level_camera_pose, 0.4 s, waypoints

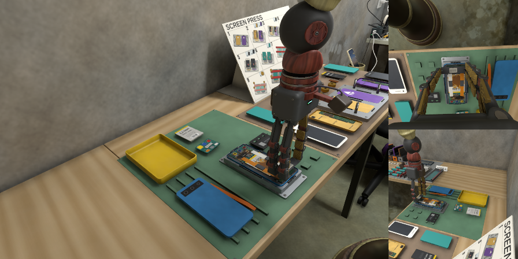R 175 378 457, 0 100 0, -74 0 -67, 67. Camera 437, -5 52 85, 100 9 0
R544594364500600500426500433067

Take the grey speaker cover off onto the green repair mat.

R557596374500600500425500433059
